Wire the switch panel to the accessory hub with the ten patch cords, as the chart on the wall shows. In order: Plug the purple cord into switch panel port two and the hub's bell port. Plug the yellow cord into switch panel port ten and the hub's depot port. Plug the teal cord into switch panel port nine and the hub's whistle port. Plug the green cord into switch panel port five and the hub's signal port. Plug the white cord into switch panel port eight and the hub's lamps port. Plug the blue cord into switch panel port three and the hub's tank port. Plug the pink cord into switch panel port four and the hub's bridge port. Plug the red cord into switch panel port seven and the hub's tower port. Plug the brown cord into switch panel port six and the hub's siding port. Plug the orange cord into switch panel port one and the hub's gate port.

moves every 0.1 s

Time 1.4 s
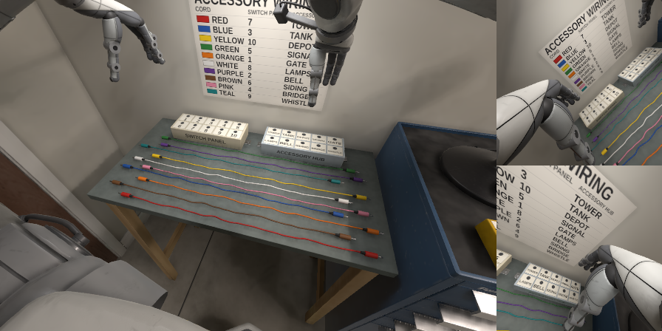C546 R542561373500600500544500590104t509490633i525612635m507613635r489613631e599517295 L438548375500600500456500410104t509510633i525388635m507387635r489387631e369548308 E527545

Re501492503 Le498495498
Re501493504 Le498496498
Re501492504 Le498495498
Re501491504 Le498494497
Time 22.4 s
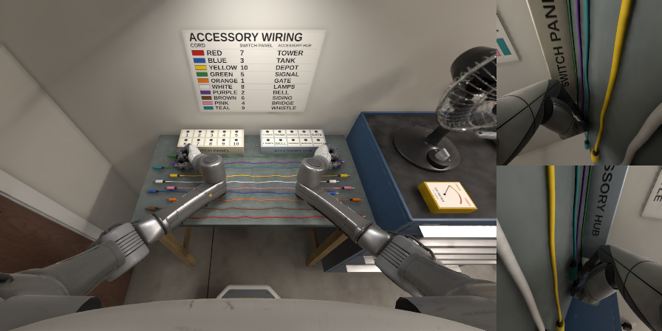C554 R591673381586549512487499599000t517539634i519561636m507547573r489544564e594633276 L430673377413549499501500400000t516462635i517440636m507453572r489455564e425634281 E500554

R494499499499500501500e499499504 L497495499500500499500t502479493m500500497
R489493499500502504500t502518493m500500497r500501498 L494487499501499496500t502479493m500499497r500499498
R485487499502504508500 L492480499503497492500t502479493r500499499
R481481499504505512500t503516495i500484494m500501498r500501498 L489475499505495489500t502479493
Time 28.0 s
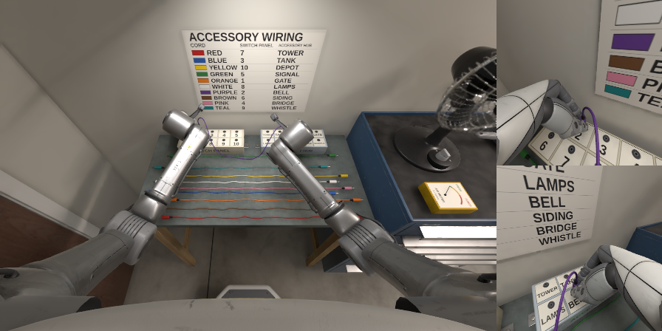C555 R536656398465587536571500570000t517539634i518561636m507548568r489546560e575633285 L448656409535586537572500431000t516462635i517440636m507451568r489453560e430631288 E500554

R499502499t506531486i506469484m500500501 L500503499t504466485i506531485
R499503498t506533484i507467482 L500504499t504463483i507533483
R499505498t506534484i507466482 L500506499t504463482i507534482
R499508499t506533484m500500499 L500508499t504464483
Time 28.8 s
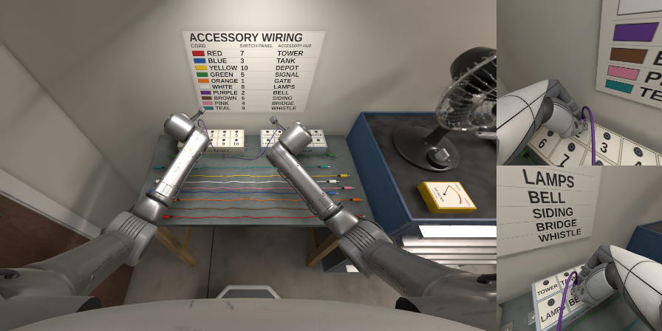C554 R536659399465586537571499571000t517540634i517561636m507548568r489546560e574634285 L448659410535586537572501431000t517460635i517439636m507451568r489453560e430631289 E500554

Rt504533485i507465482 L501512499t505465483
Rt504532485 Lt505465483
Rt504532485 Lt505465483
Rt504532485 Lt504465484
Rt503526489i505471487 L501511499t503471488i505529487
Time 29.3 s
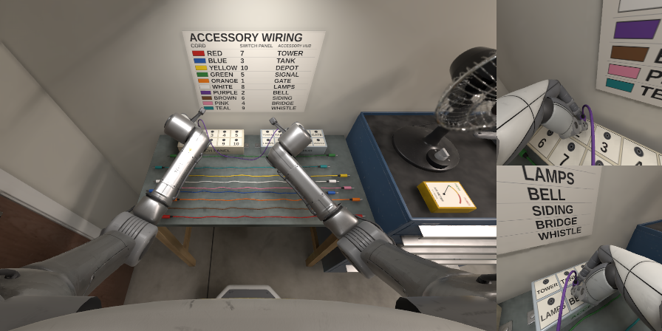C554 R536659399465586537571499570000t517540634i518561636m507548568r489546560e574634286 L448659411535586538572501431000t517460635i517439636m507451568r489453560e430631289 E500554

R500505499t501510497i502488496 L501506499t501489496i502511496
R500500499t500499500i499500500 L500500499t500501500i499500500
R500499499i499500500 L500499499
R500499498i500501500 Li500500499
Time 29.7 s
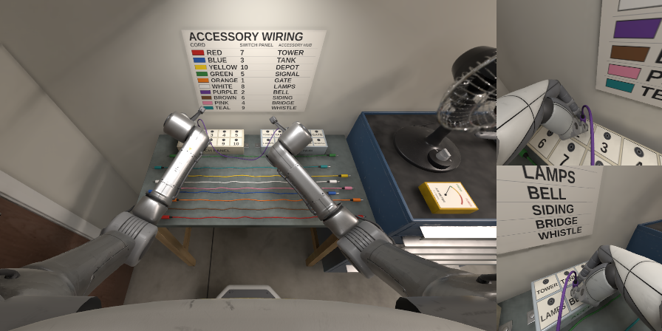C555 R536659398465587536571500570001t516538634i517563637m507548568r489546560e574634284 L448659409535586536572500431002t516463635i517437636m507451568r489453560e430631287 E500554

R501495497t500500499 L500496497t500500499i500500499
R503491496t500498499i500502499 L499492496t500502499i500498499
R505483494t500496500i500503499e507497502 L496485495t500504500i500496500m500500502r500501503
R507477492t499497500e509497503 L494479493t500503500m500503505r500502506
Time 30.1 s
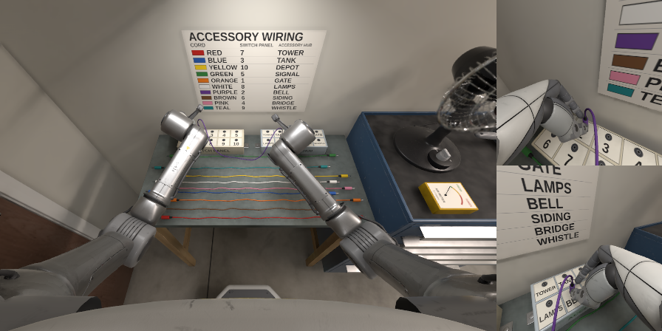C555 R537654396465587536571500570005t516536634i517566636m507548567r489546560e576634283 L447655407535586537572500431006t516465634i517434636m507452569r489454562e430631286 E500554

R509472491499498497500t500499501m500499505r500498505e509495506 L494474492498501503500t500501500i500498500m500500506r500503507
R510468490497497494500i499500500r500497507e510492510 L494472491497503507500i499501500m500502506r500502507
R513467489495496489500m500499509r500497507 L495470490495505511500t500499500m500500507
R516469488493494485500r500499506 L494471488493506514500i500501500r500500503e486487515
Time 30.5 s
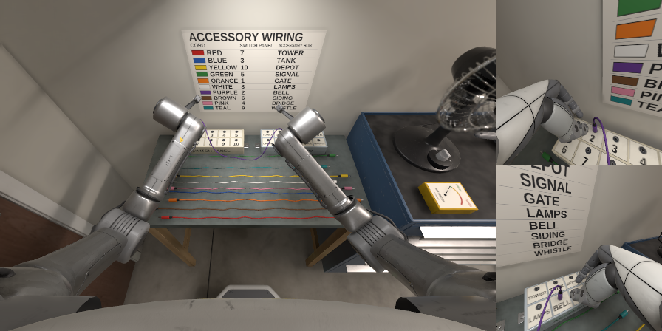C555 R543641392474592530567495574005t516535634i517567636m507547575r489543568e580631286 L444643403526592530569505427005t516465634i517434636m507454578r489457570e426629288 E500554

R521476486492493484500m500501504 L495474484492506516500
R525483484492493483500i500499500m500500502r500501503 L495478480492507517500m500499502
R528491482493493483500m500500502 L495486475492507517500
R529496482492493483500m500500502r500500501 L493492471493507517500
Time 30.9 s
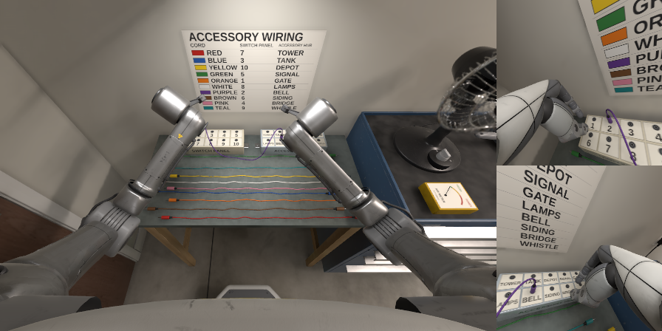C555 R555636385495598519557487581005t516535634i517566636m507547579r489544571e589627290 L441636394504598518559512420005t516465634i517434636m507453580r489457571e420626291 E500554

R529500482492493484500m500500502e527490500 L492498470492507517500
R529502482492493484500e528489498 L493502471492507516500
R529503482492493483500 L493503471492507516500
R529503481493493483500 L493504470492507516500
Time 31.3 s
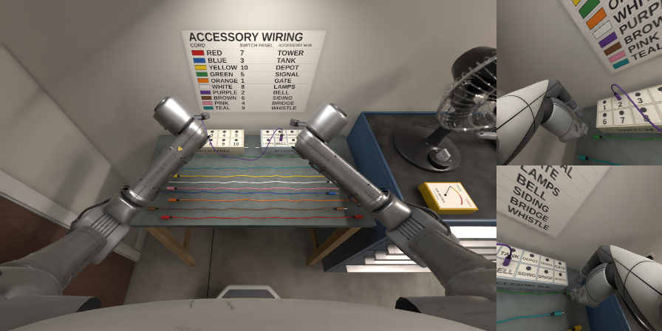C555 R567636378516598510546484588005t516535634i517566636m507547580r489543571e601623288 L437636383485598510549516414005t516465634i517434636m507453580r489457571e414626288 E500554

R529503481493493484500 L492505470492507517500e484497494
R529504481493494484500 L493505470492507517500e484497495
R528504481492494484500 L493508471492506517500e487498494
R528506482492493484500 L493512472492506516500
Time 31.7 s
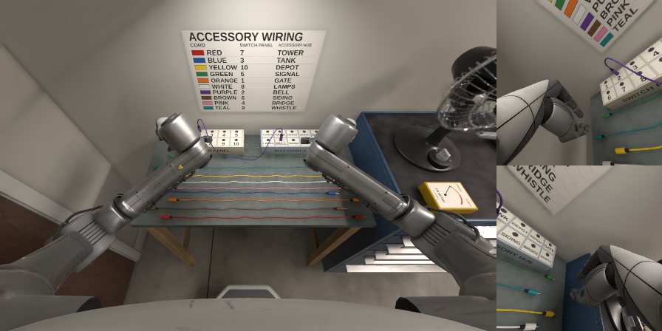C555 R582638369541591502531484594005t516535634i517566636m507547580r489543571e612619284 L433639368459591501534516407005t516465634i517434636m507453580r489457571e407626284 E500554

R526512483493493484500 L494518476492506516500
R523519484493494484500 L496524480492507516500
R516526488493494484500 L499528487492507516500
R509533493493493484500e503498499 L500532493492506517500
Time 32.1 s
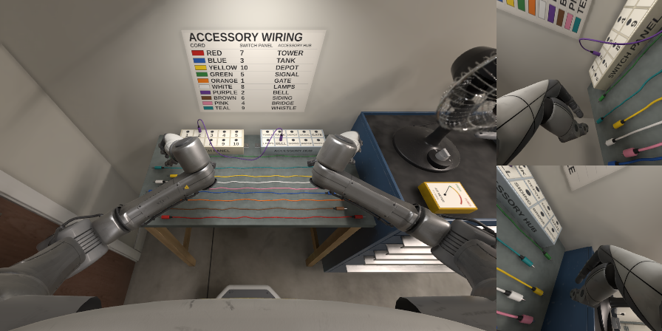C555 R591648364562578499517488598005t516535634i517566636m507547580r489543571e619617279 L431649361438578496521512403005t516465634i517434636m507453580r489457571e404626281 E500554

R503536497493493484500e497500504 L500533497493506516500
R499536499493493484500e491503507 L501531499493507516500
R497531498493493484500 L502527499493507516500
R497525498493493484500 L502522498493507515500
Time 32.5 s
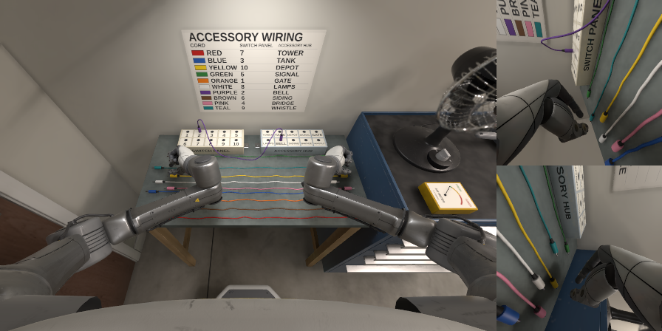C555 R592661363580560499505495600005t516535634i517566636m507547580r489543571e616618281 L431662361420559495509505401005t516465634i517434636m507453580r489457571e406626282 E500554

R499517499494494487500 L501515498494506512500
R499511499496496491500 L500509499496504509500
R499505498498498495500 L500504499498502505500
L500501499
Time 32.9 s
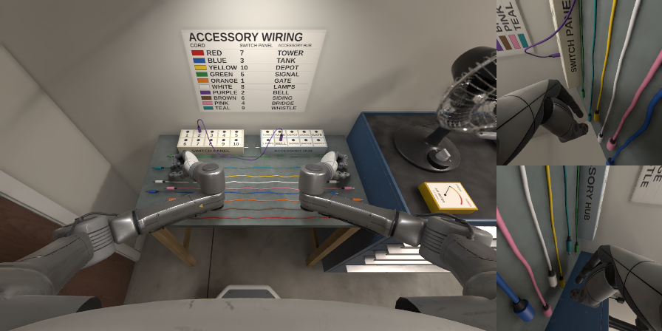C555 R592665363587549500500500600005t516535634i517566636m507547580r489543571e613619283 L431665361413549497504500400005t516465634i517434636m507453580r489457571e408626284 E500554

hold
L500499499500500499500
L500500499
R499503499 L499504499e500498503
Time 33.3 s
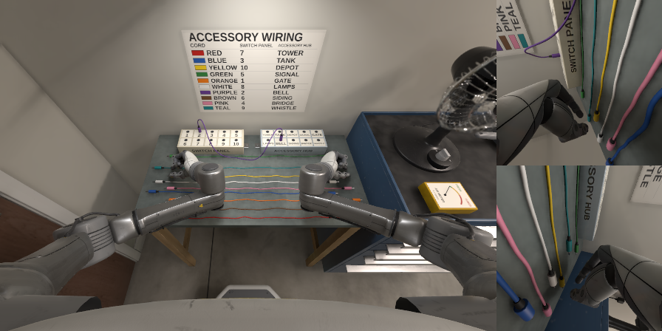C555 R592665363587550500500500600005t516535634i517566636m507547580r489543571e614619283 L431665361413550497504500400005t516465634i517434636m507453580r489457571e408626284 E500554

R499508499 L500508499
R499512499 L500511499500501500500
R500513499500499500500 L500513499
R500512499 L499512499500501500500
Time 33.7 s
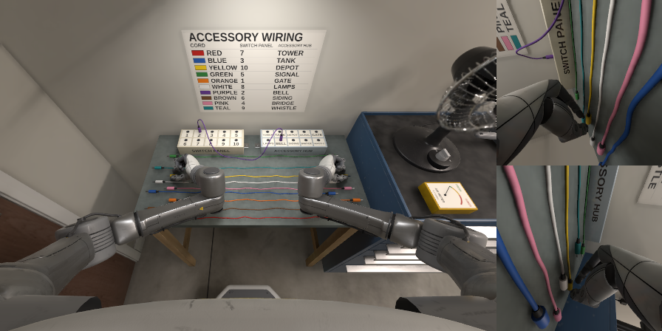C555 R592671363587549501499500600005t516535634i517566636m507547580r489543571e612620282 L431671361413550497503500400005t516465634i517434636m507453580r489457571e409627283 E500554

R500511499 L500511499
R499508499 L500507499500501499500
R500504499500499500500 L500504499
R500501499 L499502499501501500500
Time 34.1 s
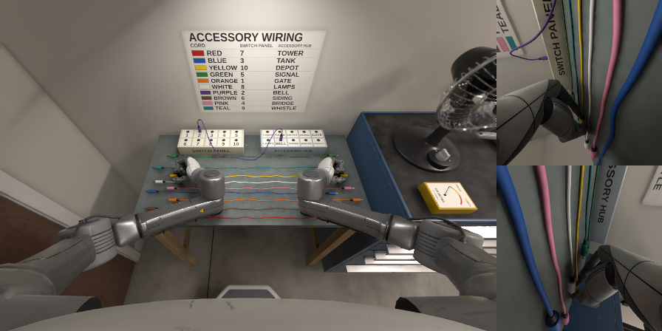C555 R592674363587549501498500600005t516535634i517566636m507547580r489543571e611621282 L431673361413550498502500400005t516465634i517434636m507453580r489457571e410628283 E500554

L500501499
R500501499500500501500
hold
hold
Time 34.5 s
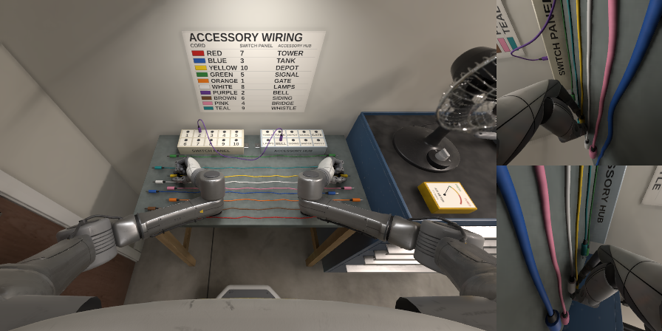C555 R592674364587550502498500600005t516535634i517566636m507547580r489543571e611621282 L431673361413550499501500400005t516465634i517434636m507453580r489457571e409628283 E500554

Rt500502500i500498500 Lt500499500i500502500
Rt501505500i501494500 Lt501496500i501506500
Lt501495500
Rt501507499i501492499 Li501508500
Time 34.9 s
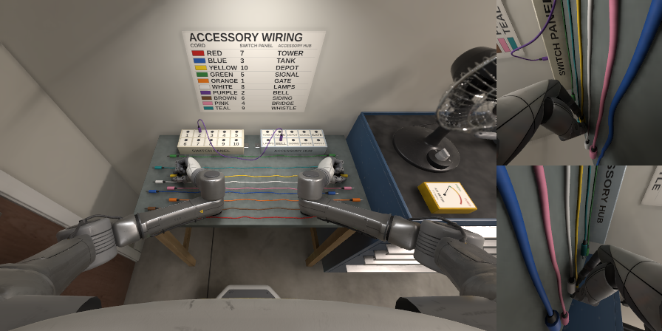C555 R592674364587550502498500600003t516536635i517564637m507547580r489543571e611621282 L431673361413550499501500400003t516463635i517436637m507453580r489457571e410628283 E500554

Rt501507500i501491499 Lt501494500i501509499
Rt501504499i501494499 Lt501494498i502508497m500500499
Rt501509497i502490496m500500499r500500499 Lt501487495i502514494m500500497r500499497
Rt502516494i503484494m500500497r500500497 Lt502481492i504519491m500500496r500500497
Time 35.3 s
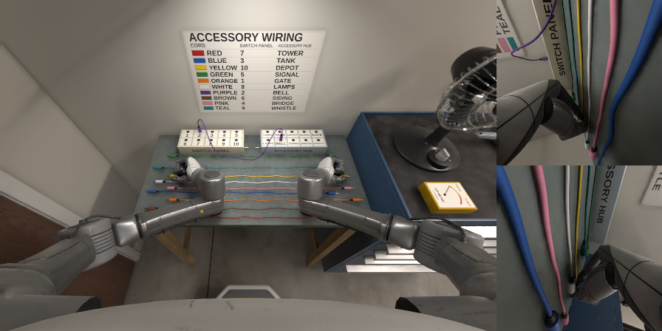C555 R592674364587550502498500600001t516537635i517561637m507547580r489543571e611621282 L431673361413550499501500400000t517462634i517438636m507453578r489456569e410628283 E500554

Rt503522492i504481491m500500496 Lt502482493r500500497
Rt502519493i504480492r500500497 Lt502482494m500500497r500500497
Rt502519494i504479492m500500497r500500497 Lt501484495m500500497r500500497
Rt502518494m500500497r500500497 Lt501484495m500500497r500499497
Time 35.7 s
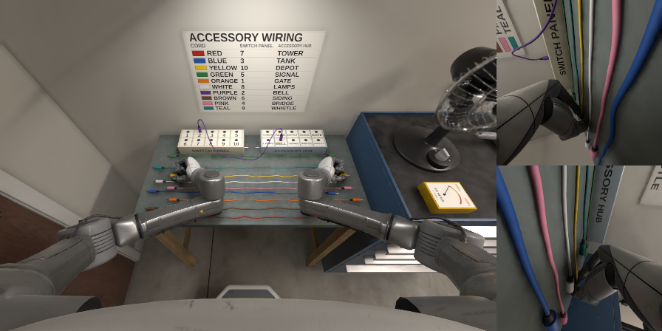C554 R592673364587550502498499600000t517540634i519562637m507547576r489543567e611621283 L431673362413549499501501400000t517460634i519438636m507453575r489456566e409627283 E500554

Rt502517494m500500497r500500497 Lt501484494m500500497r500499497
Rt502518493m500500497r500501497 Lt502484494m500500497r500499497
R498506498t502518493m500500497r500501497 Lt502484494m500500497r500499497
R498503498t502518493m500500497r500501497 L502500499t502484494m500500497
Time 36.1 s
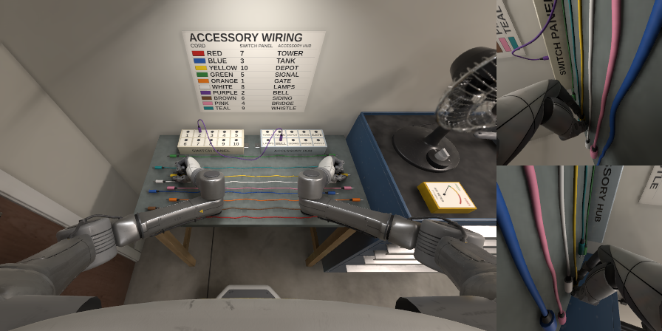C554 R593672364587549502499499600000t517540634i522562637m507547571r489544563e611621283 L431673362413549499501501400000t517460634i519438636m507452571r489455562e410628284 E500554

R497498498t502518494m500500497e503497502 L505495499499500499500t502484495m500500497r500499498
R497486498500501504500t502518494m500501498r500501498e507494502 L510486499500499496500
R498474498502502508500t502518494m500501498 L513477500502498492500t502486496i501517494m500499498r500499499
R499462498504504512500t502513496i496485494m500501499r500502499 L516469499504496488500t502491497i500512496
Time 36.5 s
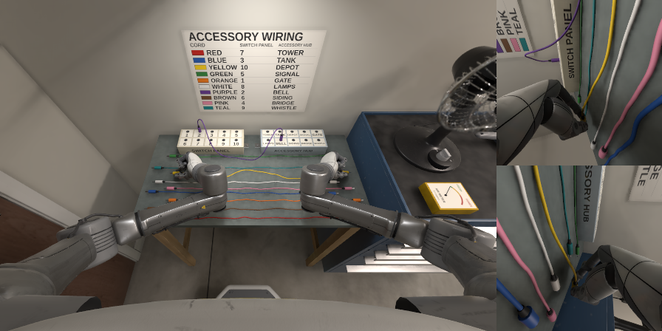C555 R592665363583556501501497600000t517540634i524561637m507548568r489545561e614619281 L436666361418557498503502400000t517461634i519438636m507452568r489454560e410627283 E500554

R499457498505506515500t502515495i496483493m500501499 L518465498505494485500t502489496i500513495
R498456499506506517500t502517494i498481492 L519464498506493484500t503486496i501515495e507500505
R498457500506506517500t503520493i502479492 L518466499506493483500t503484495i502516494e508500506
R495459504506507517500t502519493 L518465500506494483500t503482494i502517494
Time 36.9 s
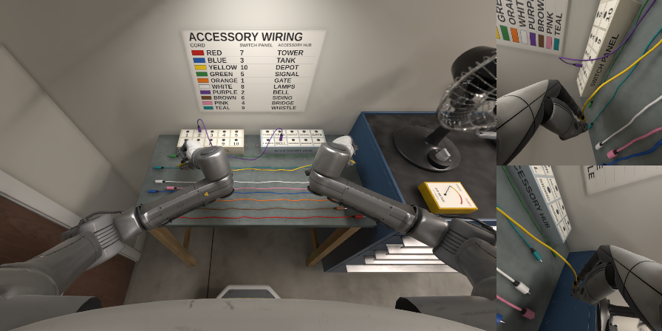C555 R590647363565576500511490599000t517539635i518561637m507549568r489547560e619616280 L445652361435576497515509401000t517461634i517439636m507451567r489453560e412628284 E500554

R491461509506507517500t502519493e498496510 L519466500506494483500i503519493
R485469516506506517500t501519493e490498516 L519468503506493484500
R481477523506506516500t501514495i501485494e482501519 L521471507506493484500t503485495i503516494
R478486528506507516500t500510497i500489496e477504519 L523476512506494483500t503490497i502511496
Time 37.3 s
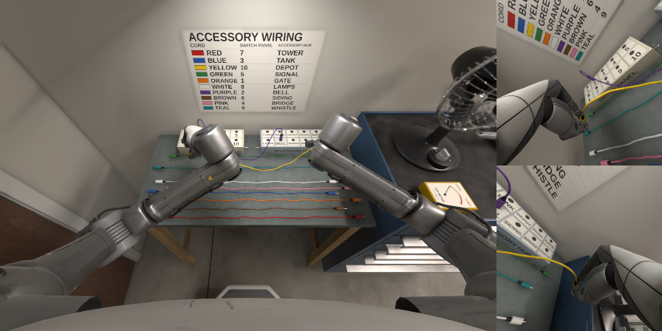C555 R582636372544590502524487596000t516538635i518561636m507549568r489547560e616616285 L455640364456590500527513405000t517461634i518439636m507451567r489453560e419629287 E500554

R476492529506507517500t500511497e476505518 L524481517506494483500t502492498i501509497m500500501
R476495528507506517500t500514496i502487496 L523486522507494483500t502491498
R476495529507506517500t500516495i503485495 L523491524507494483500t502490497i501510497r500500501
R476495528507506517500t500517494i503483493 L523494525507494483500t503488496i502512496
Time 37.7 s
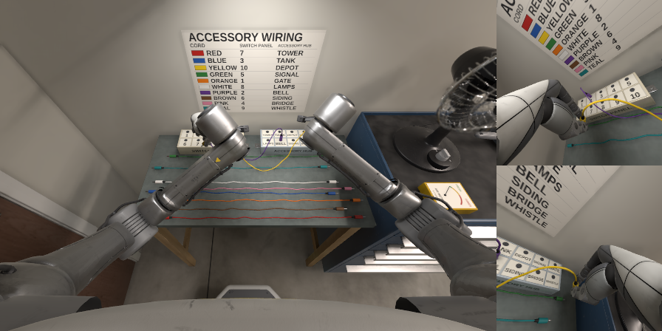C555 R571635385519598506537487592000t516538635i518561637m507549568r489547560e605618292 L466635374481598506539513409001t516462635i517438636m507452568r489453560e430629291 E500554

R476495529507506517500t499518494i503481493 L523495526507494483500t503486495i502514495
R477496529507506517500t499520493i503480492 L522496526507494483500t503485495i503516494
R476496529508506517500t499520493 L522496526507494482500t503484494i503517493r500500499e512494510
R476497528508506517500t499520493i504479492 L523497526507494482500t503482494i503519493e500490514
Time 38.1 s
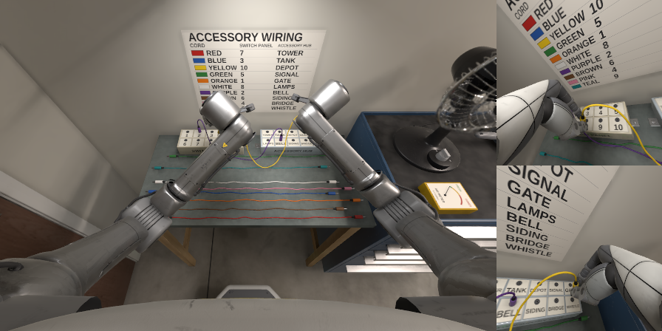C555 R560633398494599515548490587000t517538635i517561636m507549568r489547560e594619297 L477633386505599514550510414000t517461634i517439636m507451568r489453560e438627294 E500554

R476499528507506517500t498520493 L522500525507494483500e494489515
R478507526507506517500t498520493i503480492 L519508523507494483500e491492510
R481517523508506517500t498520493i500481493 L516519519507494482500e488496504
R487527514508506516500t498520493i498482493 L510528512507494482500e485503494
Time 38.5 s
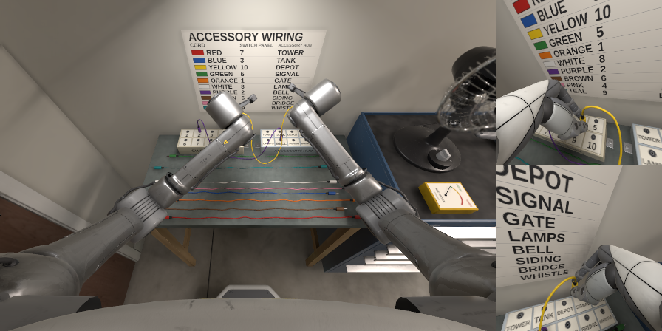C555 R551636408474594523557496582000t517539635i523560637m507549568r489547560e585621299 L486637396525594524559505419000t517461634i517439636m507451568r489453560e435623299 E500554

R494534506507506515500t498520493 L503533504506495484500e489511484
R498533501505504510500t498519493i499481492 L499531499505497489500e494512483
R500527498503502505500t498520493i502480492 L499527498503498495500e498509487
R501519498t498520493 L499519498
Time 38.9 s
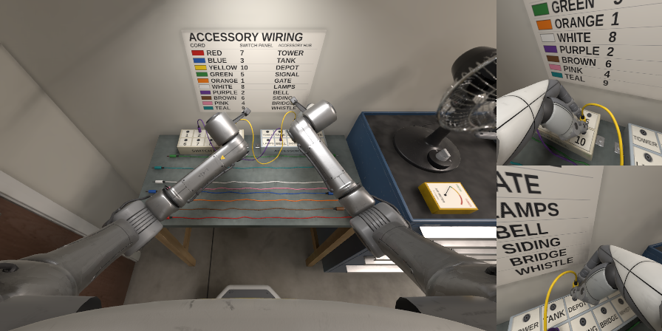C555 R549650411461587531562500578000t516538635i518561637m507549568r489547560e582627293 L487651398538587532564500423000t517461634i517439636m507451568r489453560e433628293 E500554

R501512499t497517494i503482493 L499511499t503488496i502514495m500500499
R500505499t497512496i501488495 L499505499t502492498i501509497
Rt497510497i500490496 Lt502492498m499500500
Rt498511497m500500501 L499500498t503491498m500500501r500500501
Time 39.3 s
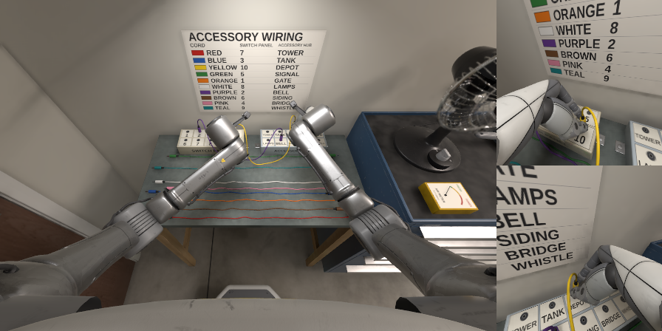C555 R549653411461587531562500578001t516538635i517561636m507549568r489547560e581628292 L487653398538587532564500423001t516462635i517439636m507451568r489453560e433628291 E500554

Rt498511497i502489497 Lt503491497
Rt498511497
Rt498511496r500499501
Rt498511496
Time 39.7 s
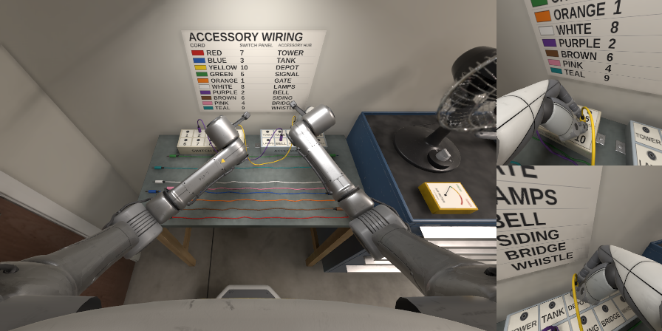C555 R549653411461587531562500578001t516538635i518561637m507549568r489546561e581628292 L487653398538587532564500423001t516462634i517439636m507451568r489453561e433629291 E500554

Rt498511496
Rt498511497i501489496 L500499499500500499500
Rt498511497
R499498497t498511497
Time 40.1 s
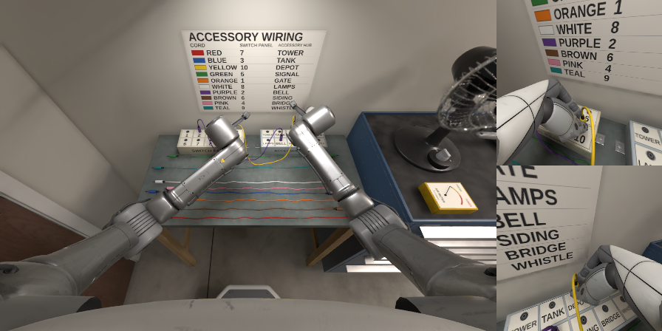C555 R549653411461587531562500578001t516538635i518561636m507549568r489546561e581628292 L487653398539586532564500423001t516462634i517439636m507451568r489453561e433629291 E500554

R499497496t498512497 L499500500
R499499496t498512497 L499502500
R499503498t498512497 L499504499
R499506499t498512496 L499506498
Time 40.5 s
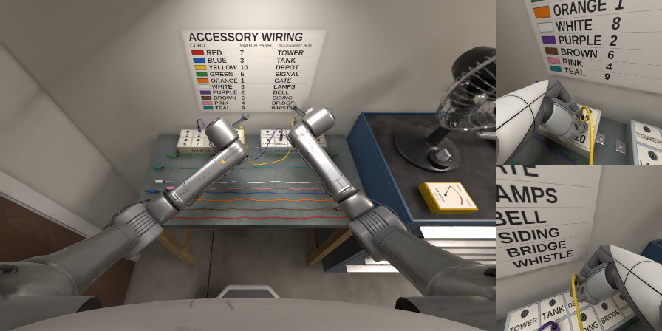C555 R548653410461587531562500578001t516538635i518561636m507549569r489546561e581628291 L487655398539586532564499423001t516462634i517439636m507451568r489453561e433629291 E500554

R500507499t498511496 L500507499
R500504499t498511496 L500504499
Rt498511497 Lt503491498
Rt498511497 Lt503489497i502511496
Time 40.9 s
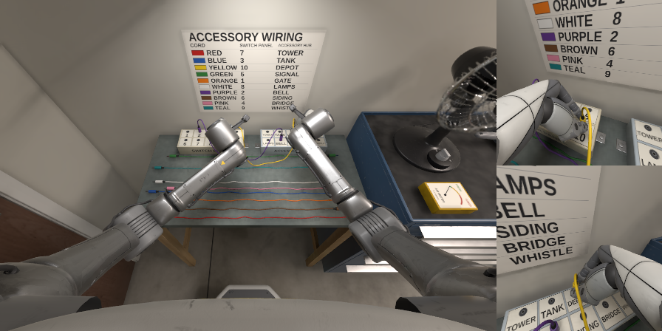C555 R548655410461587531562500578001t516538635i518561636m507549569r489546561e581629291 L487656398539586532564500423001t516462634i517439636m507451568r489453561e433629291 E500554

Rt498511497 Lt503487496i502513495
Rt498512496 Lt503484495i502515494
R500501499t498517494i502484494 L500502499t504476491i504524490
R500502500t498519493i502482493 L500503499t506466484i507533483
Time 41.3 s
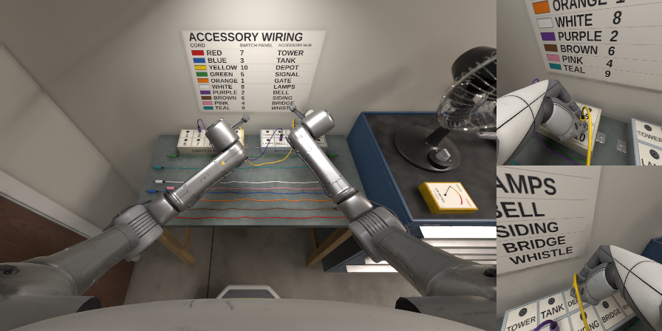C555 R549655410461586531562499578000t516538635i517561636m507549569r489546561e581629291 L487656398539586532564500423000t517461634i519439636m507451568r489453561e433629291 E500554

R500504500t498519493i503481493 L500505498t506466484
R500505499t498523492i504477491r499501499 L500507498t505467484i505534482
R500507498t499526490i505474489m500500499e502499501 L500509499t505468485r500500499
R499509498t499529488i504471487 L500510499t506468485i507533483m500500499
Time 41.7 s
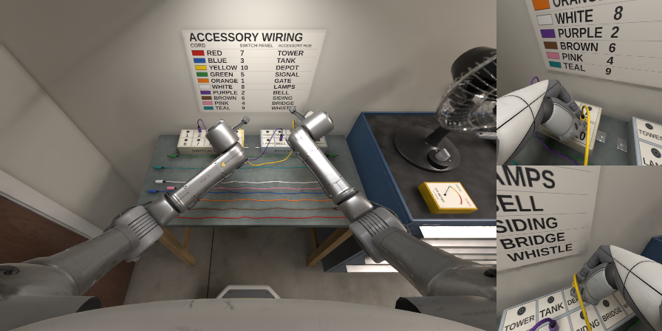C555 R549657410461586532562499578000t517539635i519561637m507549568r489547560e581629291 L487658398539586533564500423000t517460634i518439636m507451568r489453561e433630291 E500554

R499510499t499532486i503468484 L501512498
R499512499t499535483i506465481 L500514498
R499512499t499535483i506464480 L500512499
Rt499534484i505464481 L500511499t504468485i507534482
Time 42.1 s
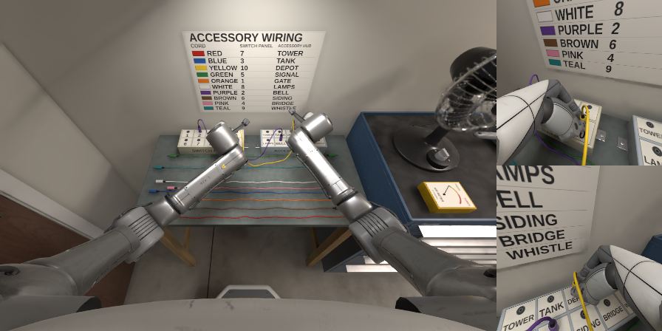C554 R549658411461586532562499578000t517540634i519561636m507549568r488547560e581629292 L487659399539586533564501423000t517460634i517439636m507451568r489453560e434630291 E500554

Rt499534484 Lt504468485
Rt504534484i506464481 Lt504468485
Rt504534484 Lt504468485
Rt503531486i505467483 Lt503471487i506531485
R500504499t501514495i502484494 L500506499t501486496i502515495
